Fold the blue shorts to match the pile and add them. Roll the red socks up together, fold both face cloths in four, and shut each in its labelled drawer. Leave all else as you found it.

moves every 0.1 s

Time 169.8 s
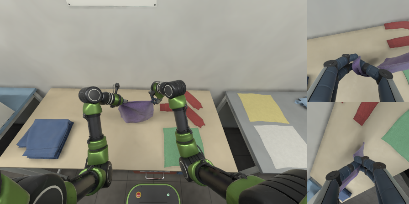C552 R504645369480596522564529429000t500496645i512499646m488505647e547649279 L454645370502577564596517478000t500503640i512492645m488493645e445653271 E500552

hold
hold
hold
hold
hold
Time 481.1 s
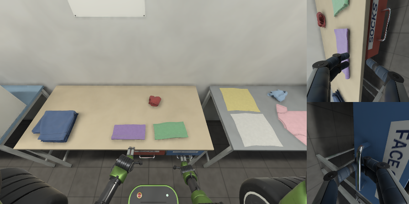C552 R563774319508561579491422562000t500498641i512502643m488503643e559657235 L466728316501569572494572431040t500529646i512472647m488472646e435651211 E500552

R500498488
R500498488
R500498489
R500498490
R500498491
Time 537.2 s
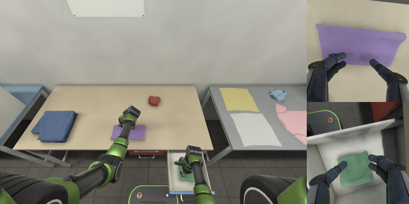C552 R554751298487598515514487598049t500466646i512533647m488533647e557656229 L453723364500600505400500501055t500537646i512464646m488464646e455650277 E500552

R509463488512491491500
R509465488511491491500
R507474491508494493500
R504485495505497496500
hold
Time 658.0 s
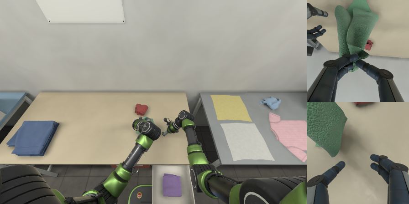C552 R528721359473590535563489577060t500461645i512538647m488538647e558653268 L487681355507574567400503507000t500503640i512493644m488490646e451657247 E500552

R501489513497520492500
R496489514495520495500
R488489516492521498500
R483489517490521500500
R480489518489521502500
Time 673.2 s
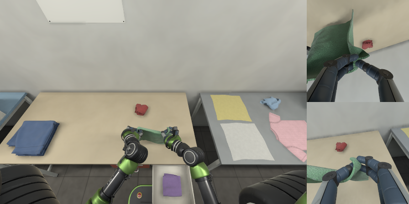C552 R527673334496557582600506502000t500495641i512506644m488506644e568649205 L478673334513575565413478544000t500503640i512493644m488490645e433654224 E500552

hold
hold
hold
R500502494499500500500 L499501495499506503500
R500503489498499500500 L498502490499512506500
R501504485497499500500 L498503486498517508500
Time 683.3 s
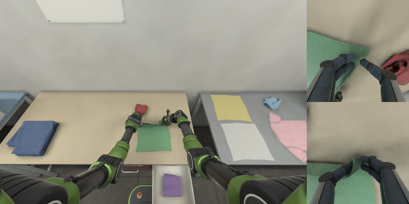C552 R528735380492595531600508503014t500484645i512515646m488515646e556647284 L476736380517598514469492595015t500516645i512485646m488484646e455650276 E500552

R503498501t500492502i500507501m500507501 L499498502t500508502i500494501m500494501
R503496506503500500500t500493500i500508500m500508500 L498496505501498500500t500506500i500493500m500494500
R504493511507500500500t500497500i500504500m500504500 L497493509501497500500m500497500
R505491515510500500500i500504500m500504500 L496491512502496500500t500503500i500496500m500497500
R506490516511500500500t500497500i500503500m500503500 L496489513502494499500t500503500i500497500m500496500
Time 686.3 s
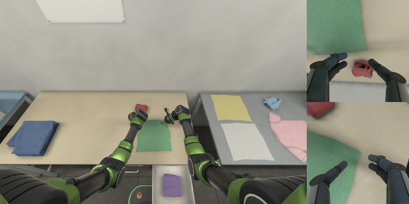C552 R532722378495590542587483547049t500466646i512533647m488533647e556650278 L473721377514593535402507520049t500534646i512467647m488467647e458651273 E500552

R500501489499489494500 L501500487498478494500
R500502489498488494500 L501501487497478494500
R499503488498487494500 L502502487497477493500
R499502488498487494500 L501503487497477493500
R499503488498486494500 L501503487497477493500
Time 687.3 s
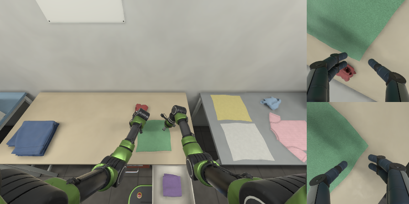C552 R532724370497593536561473575049t500466646i512533647m488533647e554650279 L475723368508593536412523458049t500534646i512467647m488467647e459651274 E500552

R499503488498487494500 L501502487497478493500
R499502488498486494500 L502503487497478493500
R499502488498486494500 L502503487497477493500
R499503489497486494500 L502504488496477494500
R500504489496486495500 L502504489495477495500
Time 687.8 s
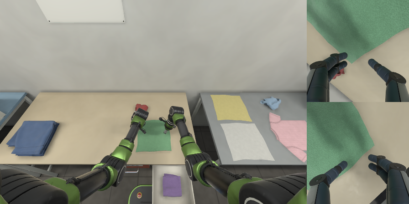C552 R531726365498595532543472586049t500466646i512533647m488533647e553650278 L475724363505594534432528432049t500534646i512467647m488467647e459651275 E500552

R499505489495486495500 L502505490494477496500
R499505489494486496500 L502506490493476496500
R499505489494486496500 L502507490493476495500
R500504489494486496500 L502506490493476495500
R499504489494486496500 L502506490493477495500
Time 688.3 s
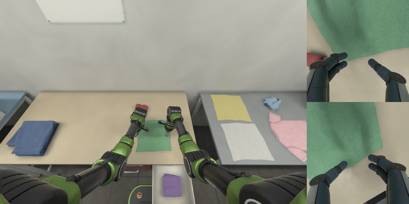C552 R531728361498597525524477594049t500466646i512533647m488533647e552648281 L476727359501597526460524412049t500534646i512467647m488467647e459649279 E500552

R499504489494486496500 L502506489493477495500
R499505489495486496500 L502507490493477495500
R499505489495486496500 L502506490494476495500
R499505490495486496500 L502506490494476496500
R499504490495487496500 L502506490494478496500
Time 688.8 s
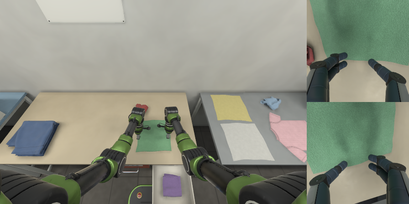C552 R531730357499599517504483598049t500466646i512533647m488533647e550647283 L477730355500598517492517402049t500534646i512467647m488467647e458648282 E500552

R499503492496490497500 L501504493495484497500
hold
L500500498
hold
hold
L500500499
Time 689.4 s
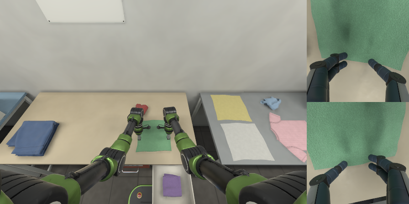C552 R531731355500599514497486599049t500466646i512533647m488533647e549646285 L477731354500599514503514401049t500534646i512467647m488467647e458647283 E500552

R500503499e499503503 L500504499e500503502
R500509499e499508503 L500509499e500509502
R500513499e500512503 L500512499e500513502
R500511500e500511503 L500510499e500511502
hold
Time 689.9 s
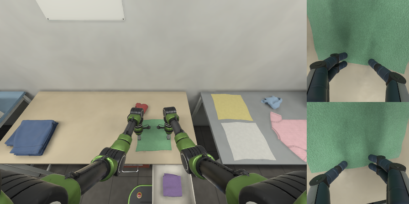C552 R531731356500599514497486599049t500466646i512533647m488533647e549646285 L477731354500599514503514401049t500534646i512467647m488467647e458647283 E500552

hold
hold
hold
R501504500496500500500 L500505500497500500500
R501508501493500500500 L500509501493499500500
R502512503490500500500 L500513503490499500500
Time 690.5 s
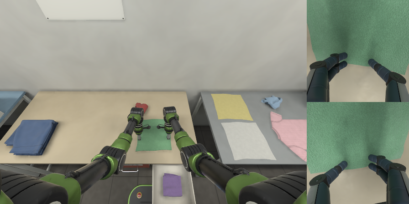C552 R531732356500599511497489599049t500466646i512533647m488533647e548644288 L477732355500599511503511401049t500534646i512467647m488467647e458646286 E500552

R502512502489499500500 L500513502489499500500
R501508500
R501503498 L500503499
hold
hold
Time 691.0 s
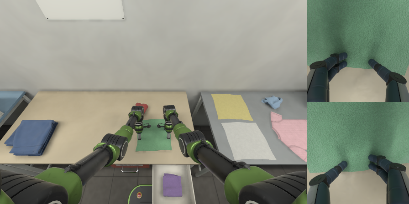C552 R531735356500600501496499600049t500466645i512533647m488533647e546637299 L477735355500600501504501400050t500534646i512467647m488467647e460639296 E500552

Rt500499500 L500501498500500500500
Lt500501500
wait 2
Lt500501500
L500502498
R500501498
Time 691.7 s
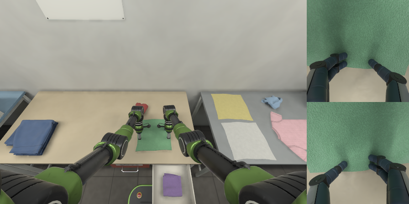C552 R531735357500600501496499600049t500466645i512533647m488533647e546637299 L477735355500600501504501400049t500534645i512467647m488467647e460638297 E500552

Rt500498500
R500502498 Lt500502500i500499500
Ri500501500
Rm500501500
hold
Rt500503501i500496500m500496500 Lt500497500i500504500m500504500
Rt500504500 Lt500496500i500505500m500505500
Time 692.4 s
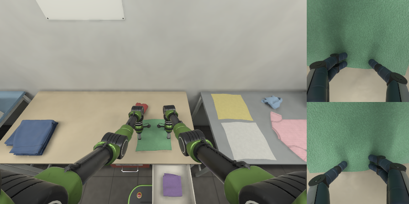C552 R531735357500600501496499600049t500466645i512532646m488532646e546636300 L477735355500600501504501400049t500534645i512468646m488468647e460638298 E500552

Rt500504500i500496500m500496500
Rt500511498i500492499m500492499 L500502498t500495499i500504499m500504499
Rt500522493i500483496m500484496 Lt500484496i500512497m500513497
Rt500526491i500479494m500480494 L500502498t500475491i500519494m500520494
Rt500522491i500481494m500481494 Lt500475491i500520494m500520494
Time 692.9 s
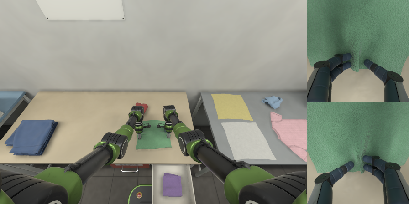C552 R531736356500600501496499600012t500487640i512516643m488516643e546636300 L477736355500600501504501400019t500517641i512481644m488481644e460638298 E500552

Rt500511497i500489497m500488497 Lt500482493i500517495m500516495
R500499498t500501502i500496501m500496501 L500500498t500494500i500508499m500508499
R500500498t500496504i500500502m500501502 L500500498t500500503i500503501m500503501
R500501498t500496504i500501502m500501502 L500501498t500503504i500500502m500500502
Rt500495504i500502502m500502502 Lt500504504i500499502
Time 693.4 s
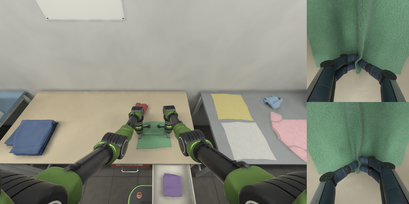C552 R531736356500600502496498600001t500492640i512510644m488510643e546636300 L477736355500600501504501400002t500509640i512489643m488489643e460638298 E500552

Rt500495503i500502502m500503502 Lt500505503i500498502m500499502
Rt500495503i500502502m500503502 Lm500498502
R501502498t500495503 Lt500504502
Rt500494503i500503502m500503502 Lt500504502i500497501m500497501
Rt500492503i500505502m500505502 Lt500506503i500495502m500494502
R501502498t500491503i500506502m500506502 Lt500507503i500493502m500493502
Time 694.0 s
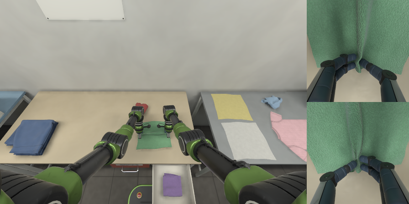C552 R531736357500600502496498600007t500489643i512512646m488513645e546636301 L477736355500600502504502400008t500512643i512488645m488488645e460638298 E500552

Rt500491503i500507501m500506501 Lt500508503i500493502m500493502
R500502498t500490503i500507501m500506501 Lt500508503i500493502m500493502
R500502497t500497503i500499501m500499501 L499502498t500502502i500500502m500500502
R500502497t500505498i500493498m500494498 Lt500493498i500506499m500505499
Rt500516492i500484494m500485494 L499502497t500482491i500515494m500515494
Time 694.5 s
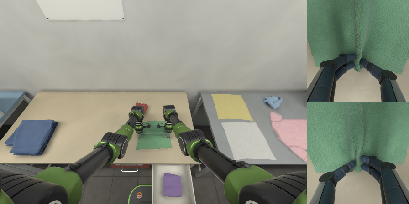C552 R531735357500600501496499600007t500489643i512512645m488513645e546636300 L477736355500600502504502400007t500511643i512487645m488487645e460638298 E500552

R500501498t500524487i500478490m500479491 Lt500475486i500521491m500521491
R500500499t500519490i500483492 L500500498t500481489
Ri500484493 L500500498t500481490
R501501498t500518490m500485493 L500501498t500481489i500516492
Ri500484492 Lt500480489m500517492
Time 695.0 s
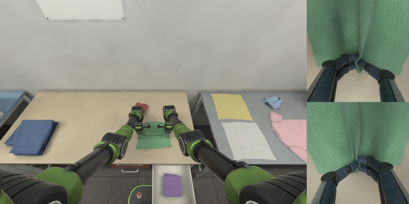C552 R531736356500600501496498600000t500494641i512508644m488507643e546636300 L477736355500600502504502400000t500507641i512491644m488491644e460638297 E500552

L500502498i500517492
hold
hold
R500501498
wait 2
R500499498502501500500 L500499498502501500500
R500496498504501500500 L500496497504501500500
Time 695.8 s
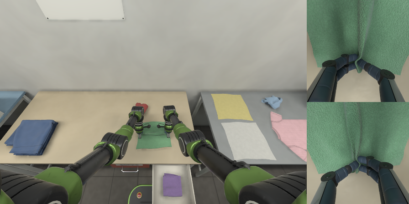C552 R531736356500600502496498600000t500494641i512508644m488507643e546636299 L477736355500600502504502400000t500507641i512491644m488491644e460638297 E500552

R500493498505501500500 L500493497505501500500
R500491497506501500500 L499491497506501500500
R501490497506501500500 L499490497506501500500
R501490497507501500500i500483492 L499489497507501501500
R500487498508500500500 L500487498509500501500
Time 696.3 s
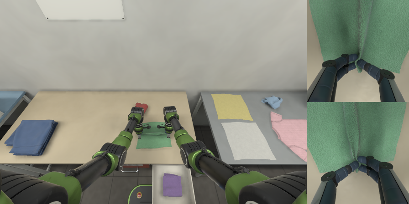C552 R531732356500599511498489599000t500494641i512508644m488507643e548644289 L477733355500599511503511401000t500507641i512491644m488491644e459645288 E500552

R500484498510500500500t500518490 L500484498510500501500
R500481498512500500500m500484493 L500482497512500500500
R500480497513500500500 L499480497512500500500
R500480497513500500500 L500480497513500500500
R500481497512500500500t500519489 L500480498512500500500
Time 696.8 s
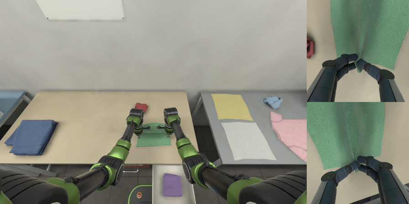C552 R531725356500596526498474596000t500494641i512507644m488507644e550650277 L477725354499596527503527404000t500506641i512491644m488491644e456651275 E500552

R500486498509500500500m500484492 L500486498509500500500
hold
hold
hold
hold
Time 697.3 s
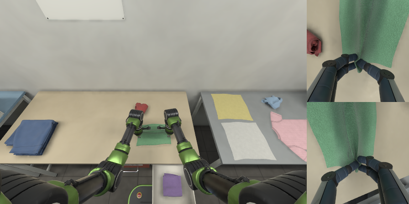C552 R531723356500595532498468595000t500494641i512507644m488507644e551652271 L477723355500595532503532405000t500506641i512491644m488491644e455653270 E500552

R501499499
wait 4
R501500500
hold
hold
hold
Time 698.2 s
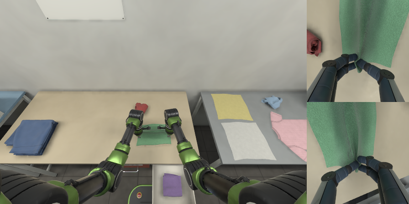C552 R532723356500595532498468595000t500494641i512507644m488507644e551652271 L477723354500595532503532405000t500506641i512491644m488491644e455653270 E500552

R500492499503500500500 L500492499503500500500
R500485499505499501500 L500485498506499501500
R500480499508499501500 L500480498508499501500
R500478498508499501500 L500478497508499501500
R500477499509499500500 L500477497509499500500
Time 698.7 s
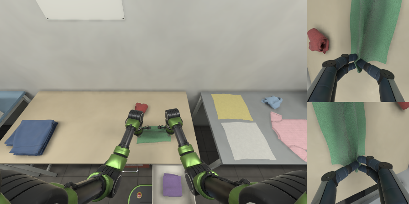C552 R531717356499592539497461592000t500494641i512507644m488507644e552653267 L477717354498592540503540408000t500506641i512491644m488491644e455654266 E500552

R500477499509499500500 L500477498509499500500
R500478500509498501500 L500478498509499500500
R498479500509498501500 L499479497508498501500
R491482504507494501500 L494482493507494501500
R483486507505489501500 L489486488505489501500
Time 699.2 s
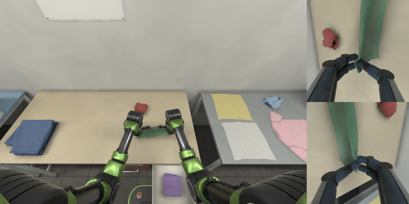C552 R530709357496587549494451587000t500494641i512507644m488507644e553655262 L476708353496587550507550414000t500506641i512491644m488491644e453656259 E500552

R477489511504485501500 L485490484504485501500
R474491512504483501500 L483491482504483501500
R472492512504482501500 L482492481504483501500
R472491512504482501500 L482492481503482501500
R472491512503482501500 L482492481503482501500
